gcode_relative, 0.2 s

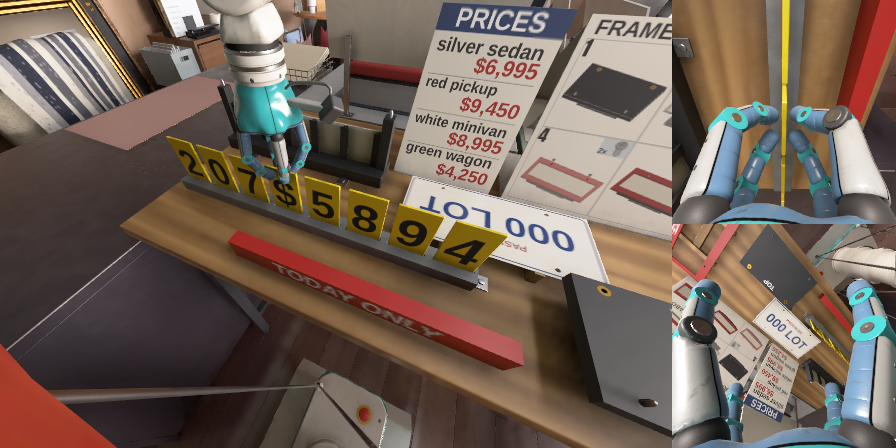R 329 -300 496, 0 0 -100, 0 100 0, 126, tips 0 -73 123, 72 0 123, 0 72 123, -72 0 123. L 374 226 110, 0 1 -100, -70 -72 -1, 19, tips 0 17 123, 16 0 123, 0 -16 123, -16 0 123. Base. Head 24 50. Camera 146 31 322, 59 26 -77, 41 -91 0

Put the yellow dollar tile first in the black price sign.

T2 G91 G1 X-0.7 Y-0.2 Z-3.9 A0.0 B0.0 C0.0 S20.1
